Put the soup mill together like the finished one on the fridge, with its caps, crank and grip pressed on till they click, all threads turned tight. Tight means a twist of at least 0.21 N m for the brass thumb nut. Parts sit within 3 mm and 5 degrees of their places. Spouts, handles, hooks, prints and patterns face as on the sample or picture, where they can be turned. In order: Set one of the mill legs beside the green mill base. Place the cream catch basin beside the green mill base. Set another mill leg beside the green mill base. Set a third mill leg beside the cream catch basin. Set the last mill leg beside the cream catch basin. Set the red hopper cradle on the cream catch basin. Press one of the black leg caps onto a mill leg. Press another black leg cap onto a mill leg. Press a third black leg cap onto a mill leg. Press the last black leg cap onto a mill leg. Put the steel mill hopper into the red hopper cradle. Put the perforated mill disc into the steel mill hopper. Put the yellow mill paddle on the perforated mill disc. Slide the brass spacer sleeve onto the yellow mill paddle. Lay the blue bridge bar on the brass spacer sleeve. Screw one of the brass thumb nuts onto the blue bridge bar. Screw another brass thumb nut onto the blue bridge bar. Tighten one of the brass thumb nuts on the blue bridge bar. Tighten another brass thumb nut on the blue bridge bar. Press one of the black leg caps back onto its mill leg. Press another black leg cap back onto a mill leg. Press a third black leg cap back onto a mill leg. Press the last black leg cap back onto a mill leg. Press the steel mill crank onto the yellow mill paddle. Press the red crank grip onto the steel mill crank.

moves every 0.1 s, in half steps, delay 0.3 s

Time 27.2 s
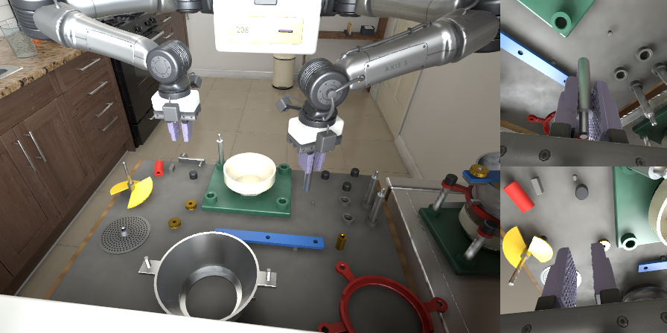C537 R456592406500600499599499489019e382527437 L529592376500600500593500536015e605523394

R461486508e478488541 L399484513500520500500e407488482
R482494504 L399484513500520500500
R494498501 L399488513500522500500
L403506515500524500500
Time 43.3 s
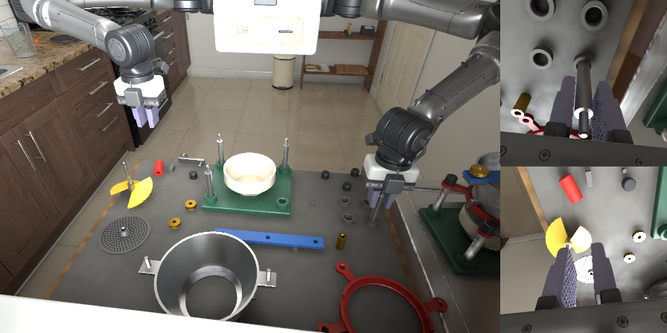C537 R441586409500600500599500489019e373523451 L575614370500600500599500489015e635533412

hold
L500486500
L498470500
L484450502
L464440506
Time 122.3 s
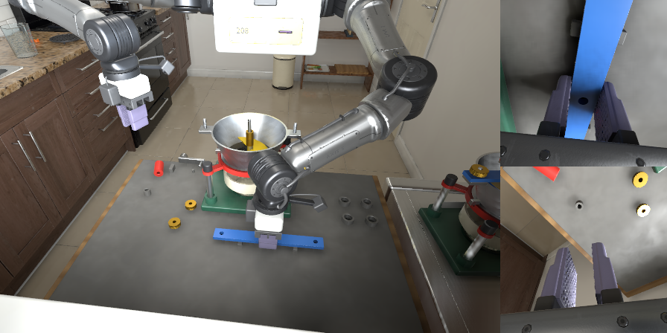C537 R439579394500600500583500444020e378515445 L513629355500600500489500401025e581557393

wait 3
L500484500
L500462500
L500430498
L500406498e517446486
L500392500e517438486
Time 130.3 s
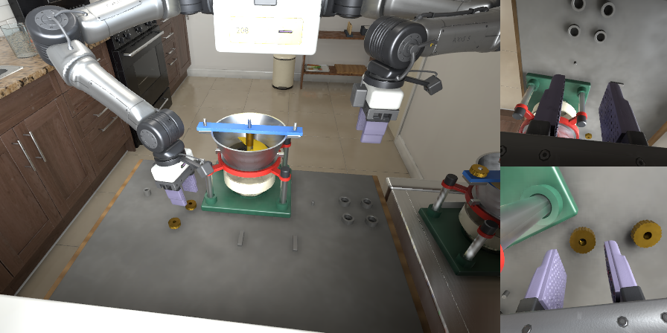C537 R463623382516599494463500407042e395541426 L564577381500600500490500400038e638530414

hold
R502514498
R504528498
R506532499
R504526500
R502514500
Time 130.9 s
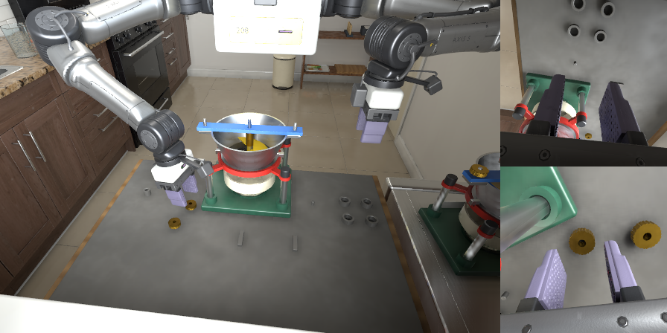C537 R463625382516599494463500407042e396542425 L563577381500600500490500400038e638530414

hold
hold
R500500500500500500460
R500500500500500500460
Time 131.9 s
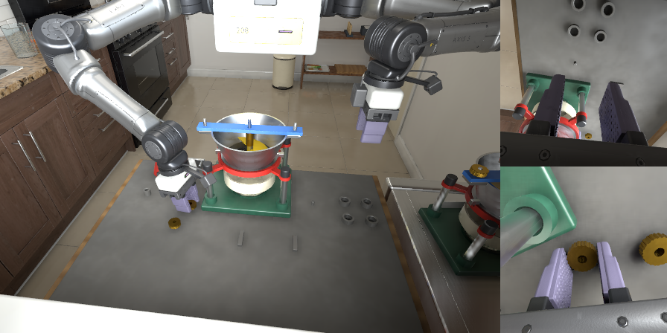C537 R464629382516599494463500407027e397545425 L563577381500600500490500400038e638530414

R500484498500498500500
R498464498500492500500
R492436497500484500500e484458504
R487414495500476500500e483444506 Le502494498
R485400494500472500500
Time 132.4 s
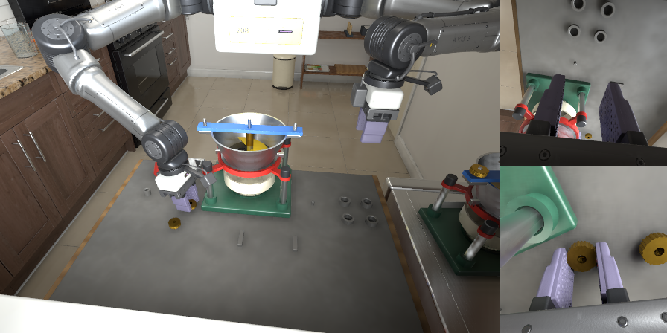C537 R464627382516599494465500406026e396542425 L564577381500600500490500400038e638530414

R485396496500470500500
R490396497502468500500
R500396498502466500500
R516404500500466500500e504452498
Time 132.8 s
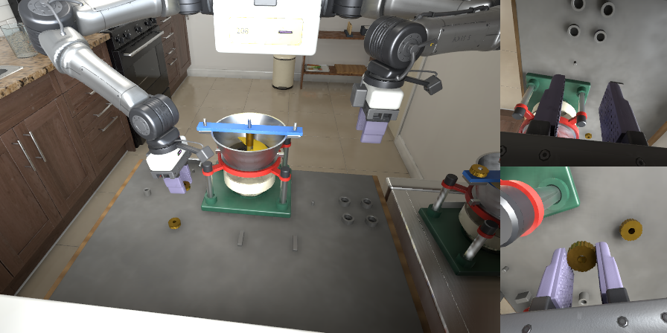C537 R462608381517598496482500402026e391530427 L563577381500600500490500400038e638529414

R533414504500464500500e515456488
R553428510500462500500e530460477
R572442514500464500500
R588456516500466500500
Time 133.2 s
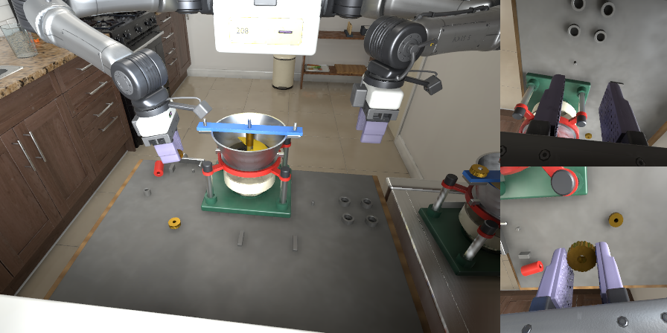C537 R463586381517598501508500400026e392520427 L563577381500600500490500400038e638529414

R597470517502468500500
R601478519500468500500
R601482521500470500500
R603482521500470498500e580486459
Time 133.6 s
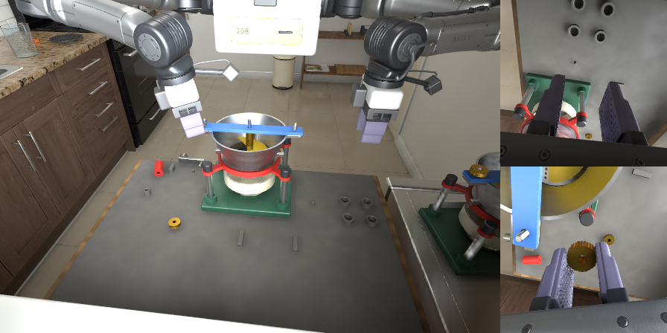C537 R480574384516599506535500406026e403515418 L563577381500600500490500400038e638529414

R603482521500470498500
R603482521500470500500
R601486519500470500500
R591498518500468500500
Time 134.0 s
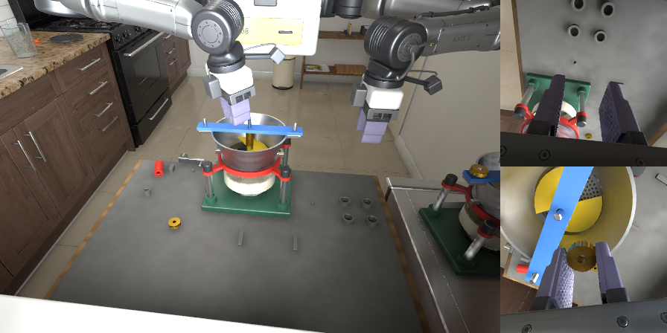C537 R502570389514598510556500417026e421512409 L563577381500600500490500400038e638529414

R576512516500468498500
R545524509500476498500
R517530504500486500500
R502520502
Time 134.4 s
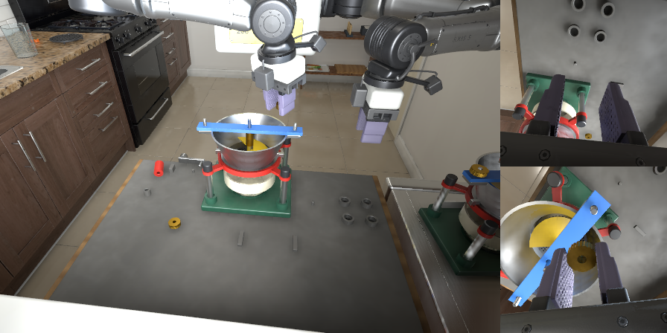C537 R523568393511599513574500433026e440513403 L564577381500600500490500400038e638529414

hold
hold
hold
R498506498
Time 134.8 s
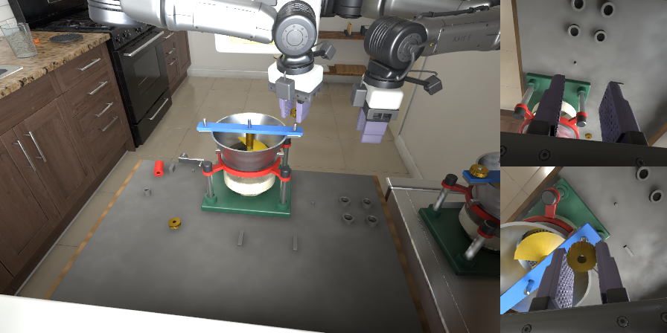C537 R527573394510598514580500440026e443516403 L563577381500600500490500400038e638529414

R498514496
R500516498
R500516498
R500516500
R500516500
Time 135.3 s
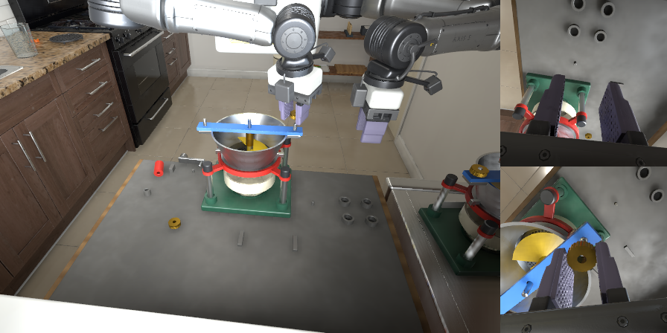C537 R527575393510598514580500440026e443518403 L563577381500600500490500400038e638529414

R500516500
R500514500
hold
hold
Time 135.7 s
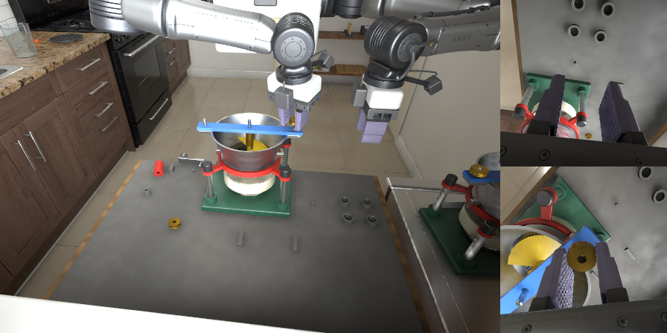C537 R527578393510598514580500440026e443520402 L563577381500600500490500400038e638529414

R500500500
hold
R500500498500498500514
hold
R500500500
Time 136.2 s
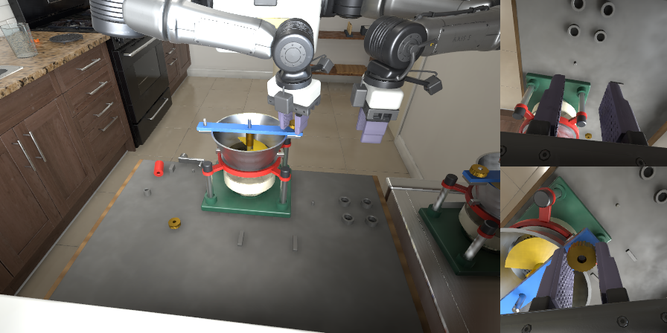C537 R527580393510598514580500440026e443520402 L563577381500600500490500400038e638529414

hold
hold
hold
hold
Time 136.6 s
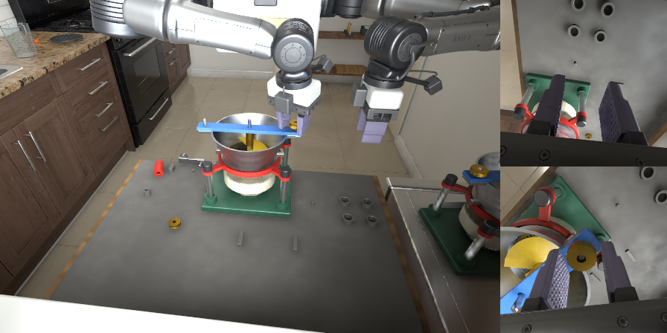C537 R527580393510598514581500441040e443520402 L563577381500600500490500400038e638529414

hold
R498486498e496484502
R493470495500500500506
R479454488498496500500
R462448482496490500500 L500498500
R435472473496486502500
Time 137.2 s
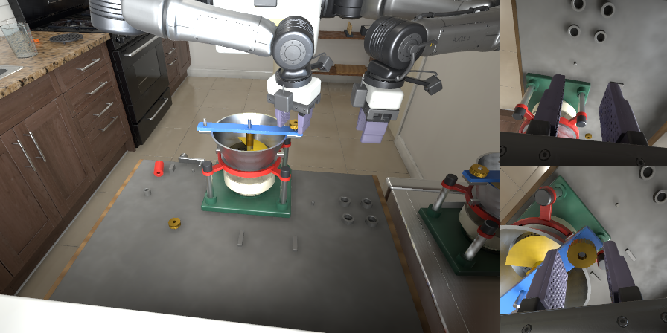C537 R526576393510598514581500441040e443518403 L564577381500600500490500400038e638530414

R413502463496488502500
R405520460496488502500
R405522460496488502500
R405522460496488500500e432510524
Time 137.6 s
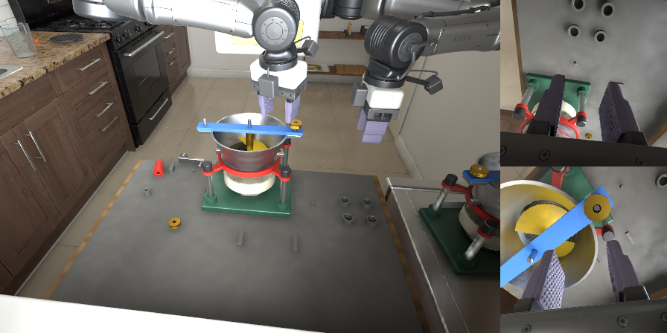C537 R513570387508599512585499448046e432515405 L564577381500600500490500400038e638530414

R405522460496488500500e436508525
R405520460496488502500e441510527
R405522462496488502500e449508526
R405524462496488502500e453510525
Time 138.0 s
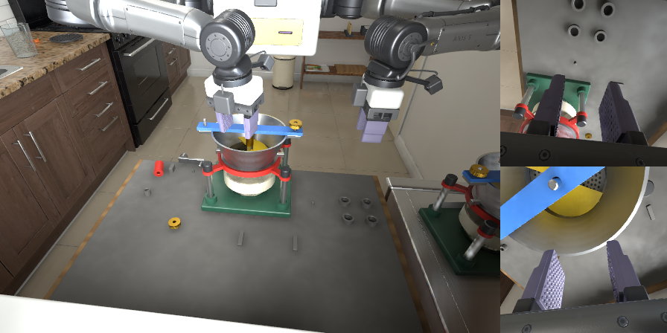C537 R492575378507599510590498456046e417517410 L563577381500600500490500400038e638529414

R407526460494488503500
R413540463494486503500
R422556468496484502500
R439574477494484503500
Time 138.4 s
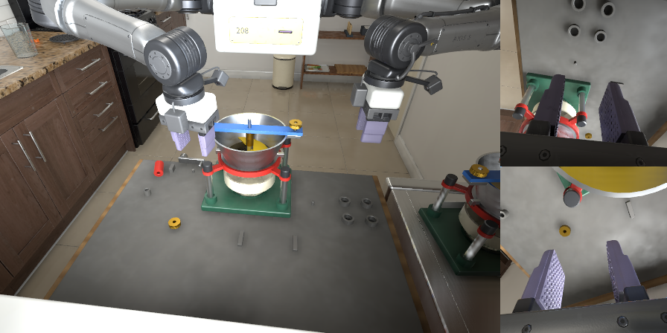C537 R471580370504600507594499465046e406520416 L563577381500600500490500400038e638529414

R458590487494484503500
R481600496494486503500
R498602504494486503500
R511598507496486502500
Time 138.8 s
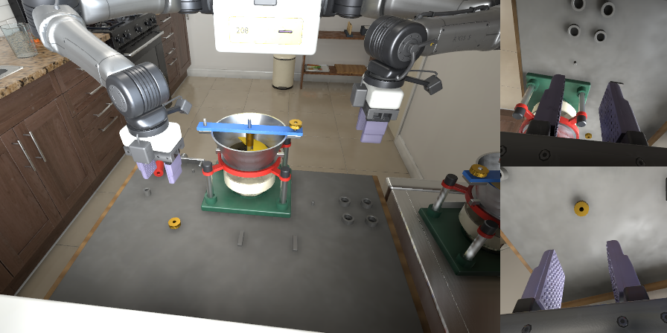C537 R457596364502600504597499477046e401529419 L563577381500600500490500400038e638529414

R513592509496490500500e519540492
R511570507496492500500e515530494
R507542505
R502518502
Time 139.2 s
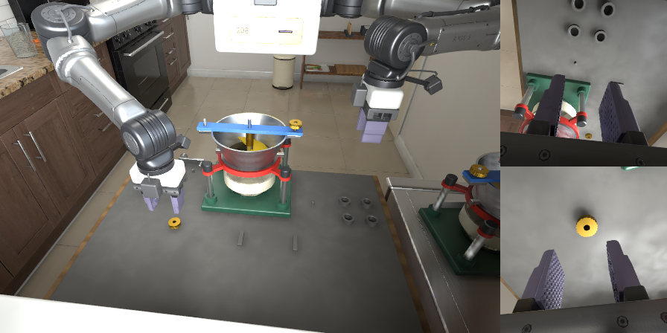C537 R458618366500600501599500486046e404539418 L564577381500600500490500400038e638529414

hold
R500500500500498500500
hold
R502500500500500500500
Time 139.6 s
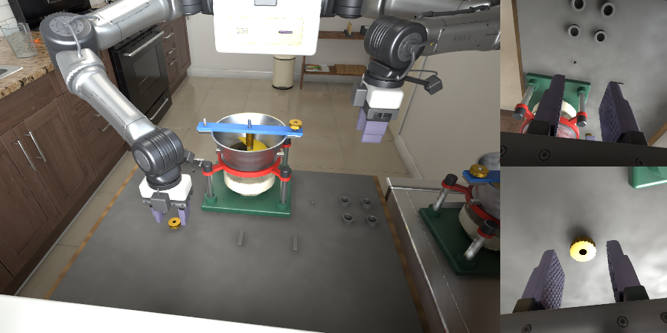C537 R459624366500600500599500488046e406542417 L564577381500600500490500400038e638529414

R500502500
R500512502
R498524502
R500526502
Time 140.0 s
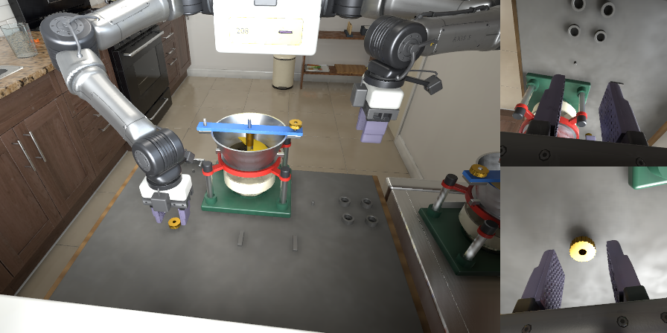C537 R459624366500600500599500489046e406542417 L564577381500600500490500400038e638529414

R500522500
R500514500
hold
hold
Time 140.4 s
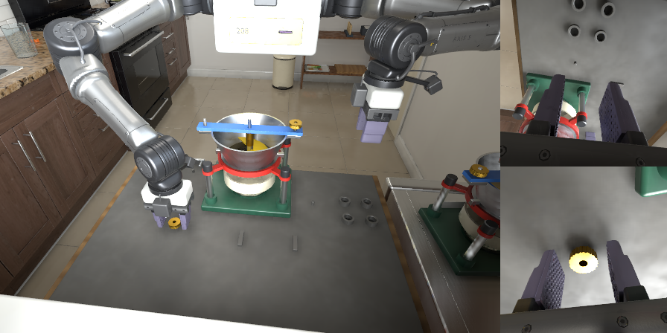C537 R459629366500600500599500489046e407545417 L564577381500600500490500400038e638529414

R500500500500500500460
R500500500500500500460
R500500500500500500460
hold
R500498500500500500460
hold
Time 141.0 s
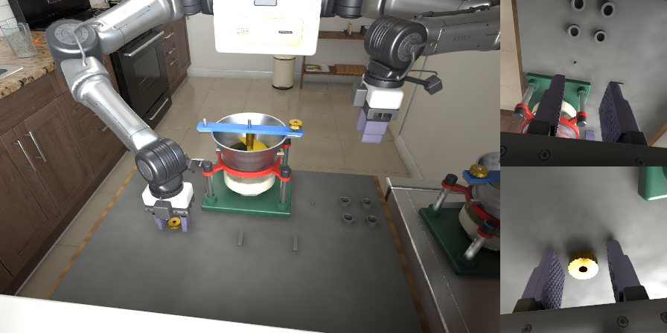C537 R459630367500600500599500489045e407546417 L564577381500600500490500400038e638529414

hold
hold
hold
hold
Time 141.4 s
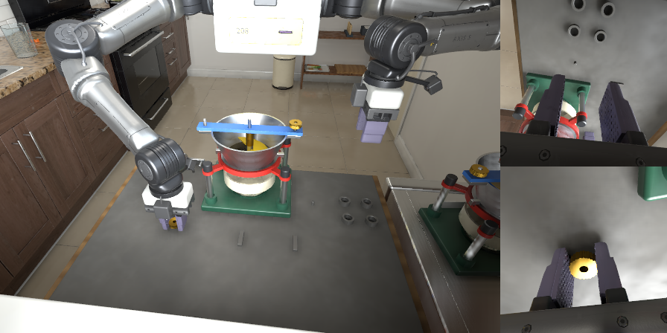C537 R459629367500600500599500489025e407546417 L564577381500600500490500400038e638529414

R498486498 L485496506500500500503
R496468496 L465490514
R489440491 L438482523
R487418491 L417476531500502500500
R487402495 L405472537
R492398505 L404474537e424484446
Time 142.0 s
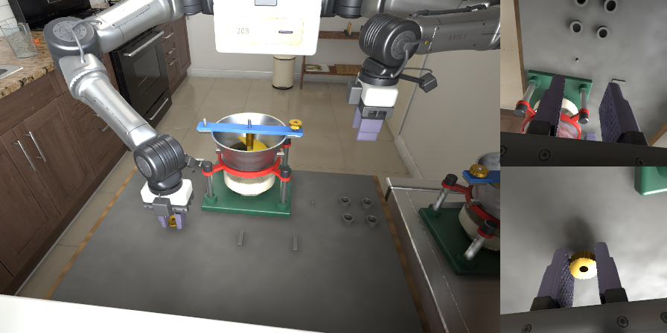C537 R458625366500600500599500489025e405542418 L558575383500600500491500400041e633529410

R504400518 L405486537e420486451
R513404531 L415500534500502500500
R523414544 L446518522
R532422555 L479528510
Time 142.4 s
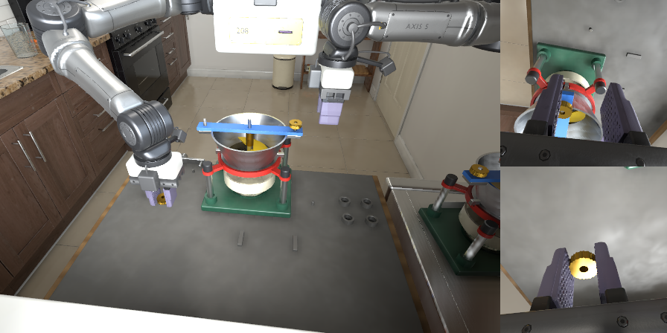C537 R456603366500600500599500489025e400530420 L538570391500600500490500401041e617526399

R541430564e493456509 L496520504
R544438570 L500508500
R544442572
R546444573
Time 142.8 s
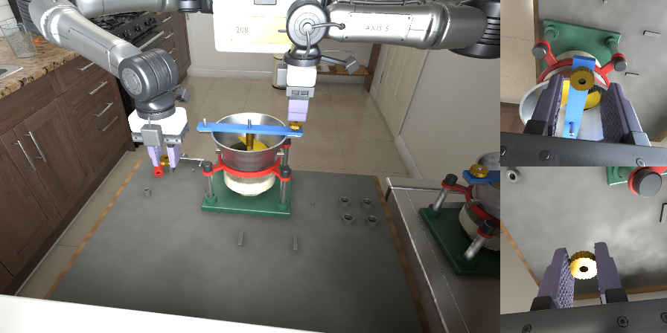C537 R462584376500600500599500489025e397520423 L528574395500600500489500401041e610528396

R548456573
R544474566
R529502541
R512522517e507504493
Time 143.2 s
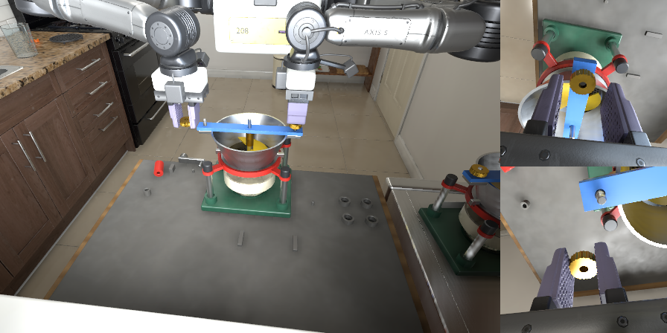C537 R472572392500600500599500489025e397513423 L528574395500600500489500401041e610529396

R503520506
hold
hold
hold
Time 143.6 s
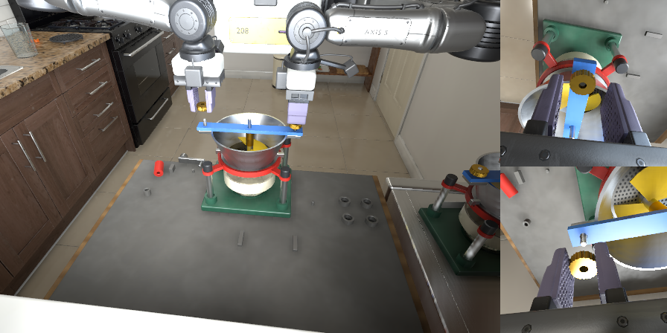C537 R477573400500600500599500489025e399513422 L528574395500600500489500401041e610529396

R502508500 L500512502
R502514500502500500500 L502524502
R500516502 L502528502500500502500
R500516500 L500522500
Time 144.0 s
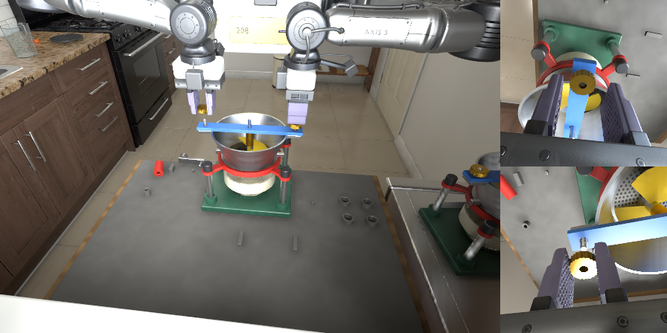C537 R477573400500600500599500489025e399513422 L528574395500600500489500401041e610529396

R500516500 L500514500
R500516500 L500504500
R500516500
R500514500
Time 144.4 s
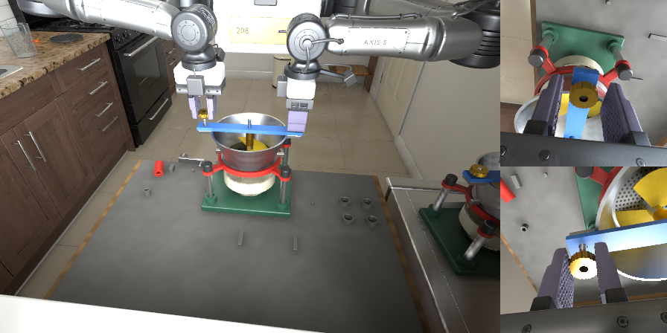C537 R477577400500600501599500489025e400516421 L528580395499600500489500401041e610532396

hold
R500502500
hold
hold
